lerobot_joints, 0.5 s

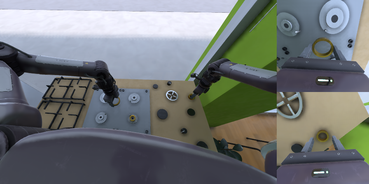R joints 92 41 -125 69 -58 13 -117, 558 -343 907, 0 0 -100, 85 -53 0, 64. L joints 97 53 -123 116 -62 -8 55, 391 229 932, 0 0 -100, 100 -8 0, 71. Torso joints 836. Base. Head 10 58. Camera 124 12 1532, 52 9 -85, 17 -98 0
{"right_j1.pos": 91.7, "right_j2.pos": 40.8, "right_j3.pos": -125.0, "right_j4.pos": 68.6, "right_j5.pos": -58.0, "right_j6.pos": 12.8, "right_j7.pos": -116.7, "right_grip.pos": 58, "left_j1.pos": 96.7, "left_j2.pos": 52.7, "left_j3.pos": -123.3, "left_j4.pos": 115.6, "left_j5.pos": -62.4, "left_j6.pos": -8.2, "left_j7.pos": 55.1, "left_grip.pos": 64, "t1.pos": 836.3, "forward.pos": 0.0, "left.pos": 0.0, "turn_left.pos": 0.0, "pan.pos": 10.0, "tilt.pos": 58.1}

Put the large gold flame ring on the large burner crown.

{"right_j1.pos": 91.6, "right_j2.pos": 40.7, "right_j3.pos": -125.0, "right_j4.pos": 68.5, "right_j5.pos": -57.9, "right_j6.pos": 12.8, "right_j7.pos": -116.7, "right_grip.pos": 58, "left_j1.pos": 96.1, "left_j2.pos": 61.1, "left_j3.pos": -123.8, "left_j4.pos": 104.4, "left_j5.pos": -61.3, "left_j6.pos": -4.3, "left_j7.pos": 36.8, "left_grip.pos": 60, "t1.pos": 836.5, "forward.pos": 0.0, "left.pos": 0.1, "turn_left.pos": 0.0, "pan.pos": 10.1, "tilt.pos": 58.1}
